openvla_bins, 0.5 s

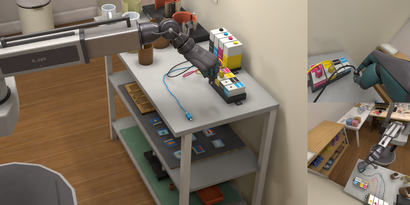R 203 -95 1796, 27 67 69, 81 23 -54, 0, tips 15 37 121, 16 61 122, 7 33 70, -8 28 64, -17 31 56. Base. Camera 1105, -1 -80 -59

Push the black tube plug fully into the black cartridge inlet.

159 120 149 189 166 119 0 128 128 128 128 128 128 128 128 128 128 128 128 128 128 128 128 128 128
